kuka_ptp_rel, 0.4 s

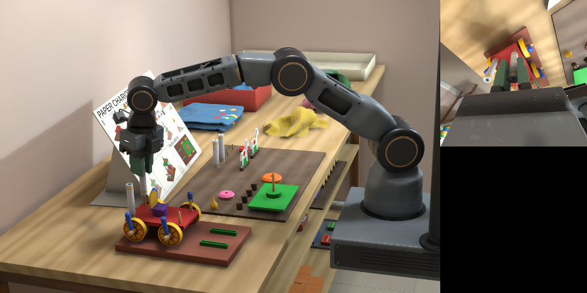R joints -22 46 56 -6 72 45, 629 208 168, 14 -5 -99, -38 -93 0, 15. Torso joints 408. Base. Camera -94 1675 815, 31 -88 -35, -95 -32 -5

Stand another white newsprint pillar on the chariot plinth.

PTP_REL {A1 -0.02, A2 0.58, A3 1.70, A4 -0.08, A5 -2.26, A6 0.27}
GRIP(12.3)
